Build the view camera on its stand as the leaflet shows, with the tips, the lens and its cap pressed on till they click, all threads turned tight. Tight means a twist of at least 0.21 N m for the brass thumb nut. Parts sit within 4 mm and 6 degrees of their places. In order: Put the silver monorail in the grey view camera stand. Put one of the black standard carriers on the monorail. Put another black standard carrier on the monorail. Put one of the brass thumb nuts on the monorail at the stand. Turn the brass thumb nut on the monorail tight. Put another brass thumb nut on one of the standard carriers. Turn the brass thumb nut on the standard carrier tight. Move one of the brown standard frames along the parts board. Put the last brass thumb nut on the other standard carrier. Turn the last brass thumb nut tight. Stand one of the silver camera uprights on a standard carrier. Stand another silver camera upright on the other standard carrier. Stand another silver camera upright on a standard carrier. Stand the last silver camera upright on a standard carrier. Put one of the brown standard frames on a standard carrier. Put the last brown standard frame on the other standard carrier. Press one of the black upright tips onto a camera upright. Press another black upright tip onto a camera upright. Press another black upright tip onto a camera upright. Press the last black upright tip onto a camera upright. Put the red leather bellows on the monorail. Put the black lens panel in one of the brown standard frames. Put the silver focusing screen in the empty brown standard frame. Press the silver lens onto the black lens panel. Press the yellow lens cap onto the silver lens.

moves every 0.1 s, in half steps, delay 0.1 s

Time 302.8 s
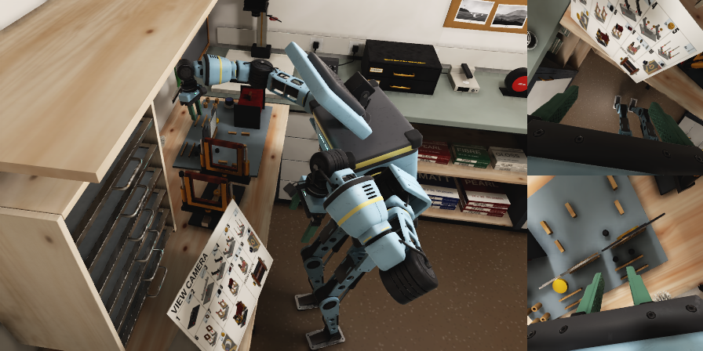C542 R434748610516598492460499408036e502699624 L530705427474596494478500598110e586682373

R501606504e501536504
R500600500e498538499
R499590498e497536495
R499576498
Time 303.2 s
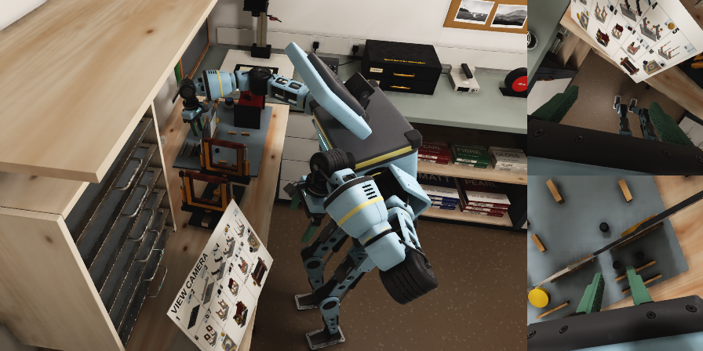C542 R434770610517598492461499408036e501707623 L530705427474596494478500598110e586682373

R500556500
R500530500
R500510500
hold
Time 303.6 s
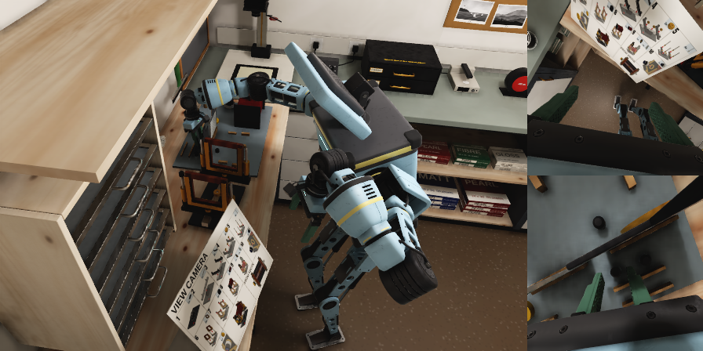C542 R434778610516598492461499408036e501711622 L530705427474596494478500598110e586682373

hold
R500518500
R500534500
R500538500
R500528500
